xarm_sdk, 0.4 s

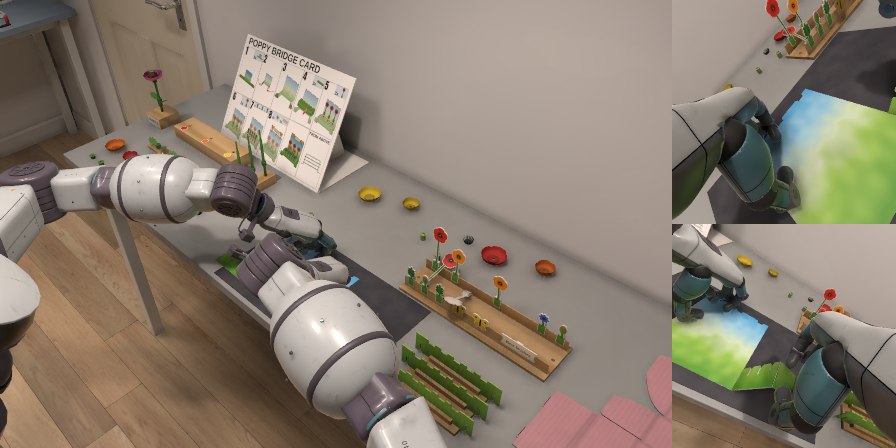R 662 109 75, -1 7 -100, 98 22 1, 18, tips 25 32 133, 25 85 136, 9 56 78. L 728 310 1, 1 0 -100, -97 25 -1, 25, tips 24 -27 133, 25 -89 135, 8 -54 93. Base. Camera 322 -577 922, 37 67 -64, 85 -52 -4
right.set_servo_cartesian([662.1, 108.8, 75.4, 179.5, -3.7, 102.7])
right.set_gripper_position(131)
right.move_thumb(24.8, 31.8, 133.1)
right.move_index(25.2, 85.2, 135.6)
right.move_middle(8.9, 55.9, 78.5)
left.set_servo_cartesian([728.3, 309.9, 1.4, -179.2, 0.1, -104.4])
left.set_gripper_position(176)
left.move_thumb(23.8, -26.7, 132.9)
left.move_index(24.8, -89.5, 135.0)
left.move_middle(8.3, -54.3, 92.8)
base.move(0.0, 0.0, 0.0)

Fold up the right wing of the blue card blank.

right.set_servo_cartesian([647.2, 169.6, 83.3, 179.6, -11.6, 103.3])
right.set_gripper_position(21)
right.move_thumb(24.5, 36.2, 131.0)
right.move_index(26.5, 78.1, 132.9)
right.move_middle(8.9, 56.0, 79.1)
left.set_servo_cartesian([727.8, 310.1, -3.4, -179.8, 0.2, -104.4])
left.set_gripper_position(183)
left.move_thumb(23.9, -26.7, 132.8)
left.move_index(23.8, -91.3, 136.2)
left.move_middle(9.1, -54.2, 92.9)
base.move(0.1, 0.0, 0.0)
